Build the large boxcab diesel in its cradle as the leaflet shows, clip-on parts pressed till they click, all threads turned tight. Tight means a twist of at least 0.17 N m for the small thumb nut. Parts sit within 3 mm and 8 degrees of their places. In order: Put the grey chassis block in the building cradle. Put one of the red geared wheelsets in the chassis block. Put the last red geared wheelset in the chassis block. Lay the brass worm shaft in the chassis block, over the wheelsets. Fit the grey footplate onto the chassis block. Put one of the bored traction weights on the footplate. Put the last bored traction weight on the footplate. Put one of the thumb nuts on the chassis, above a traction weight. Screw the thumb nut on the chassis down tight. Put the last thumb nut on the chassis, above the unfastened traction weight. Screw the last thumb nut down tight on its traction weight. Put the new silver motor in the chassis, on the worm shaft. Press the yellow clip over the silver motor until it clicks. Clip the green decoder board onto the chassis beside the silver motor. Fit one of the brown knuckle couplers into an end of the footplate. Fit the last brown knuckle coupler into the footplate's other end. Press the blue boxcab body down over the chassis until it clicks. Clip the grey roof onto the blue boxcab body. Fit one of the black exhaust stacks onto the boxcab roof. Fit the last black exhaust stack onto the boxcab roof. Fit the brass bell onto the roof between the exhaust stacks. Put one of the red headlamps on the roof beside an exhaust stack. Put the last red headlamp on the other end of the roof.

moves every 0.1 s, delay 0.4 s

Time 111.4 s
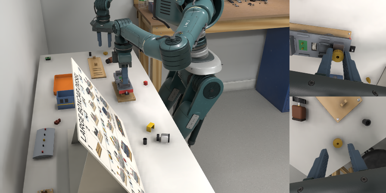C530 R449651641499600500403499525041e478572707 L482644526500600500503500400022e524590464

L500500501501558500500
L500500501501558500500
L500500501500558500500
L500500500500559500500
L500500500500559499500
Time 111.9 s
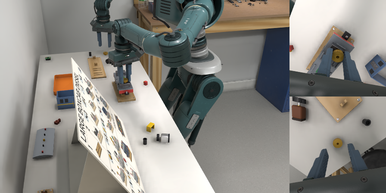C530 R449651642499600500403499525041e478572707 L482644526500600500412500453022e524587463

L500500500500558499500e498493499
L500500500500558500500
L500500500500558500500
L500500500500558499500
L500500500500558499500
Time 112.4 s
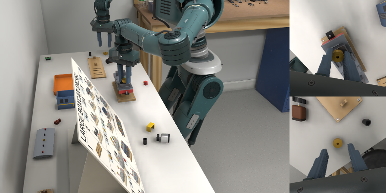C530 R449651642499600500403499525041e478572707 L482644526500600500419500558022e523586463

L500500500500559500500
L500500500500545500500
L500499500500521500500
hold
hold
